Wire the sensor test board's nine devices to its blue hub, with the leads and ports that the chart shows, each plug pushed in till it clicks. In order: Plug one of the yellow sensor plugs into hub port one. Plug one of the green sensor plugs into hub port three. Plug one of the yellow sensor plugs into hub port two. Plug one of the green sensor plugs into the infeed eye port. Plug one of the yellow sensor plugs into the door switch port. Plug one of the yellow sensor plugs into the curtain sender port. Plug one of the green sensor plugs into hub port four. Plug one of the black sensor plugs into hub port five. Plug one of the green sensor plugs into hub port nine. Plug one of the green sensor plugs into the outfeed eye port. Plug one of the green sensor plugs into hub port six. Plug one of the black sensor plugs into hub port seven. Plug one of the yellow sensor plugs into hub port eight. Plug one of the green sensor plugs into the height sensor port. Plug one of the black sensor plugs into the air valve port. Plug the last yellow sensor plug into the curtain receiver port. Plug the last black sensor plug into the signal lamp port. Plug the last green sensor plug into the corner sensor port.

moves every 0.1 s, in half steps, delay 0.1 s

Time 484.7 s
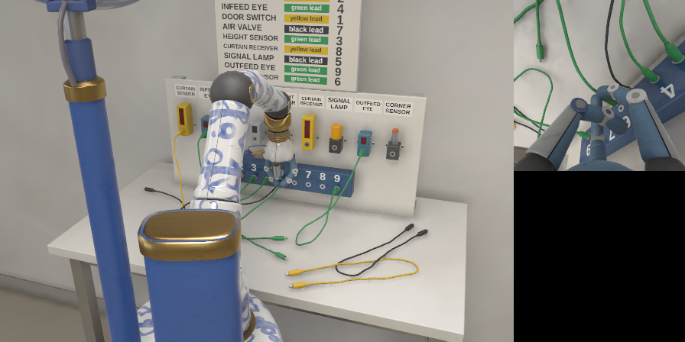C524 R514662598502600510522490597012t500528599i507501641m492499641e489571519

hold
hold
hold
hold
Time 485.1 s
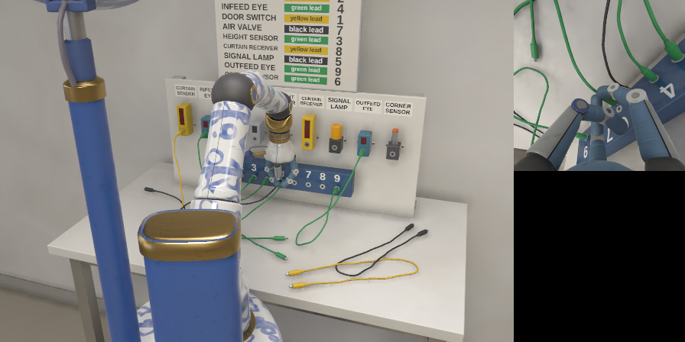C524 R515663599502599511522489597013t500528599i507501641m492499641e489572519

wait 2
R513496498498498500500
R527490497
R546484494496498499500
R556480492496498499500
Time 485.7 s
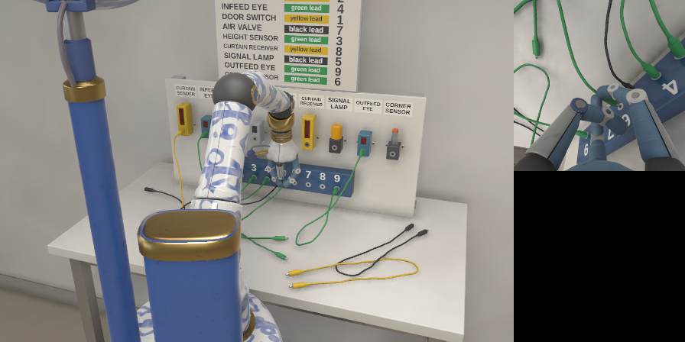C524 R517662598502599510521490597012t500528599i507501641m492499641e490572519

R550484493496498501500
R536488495
R519494497498500500500
hold
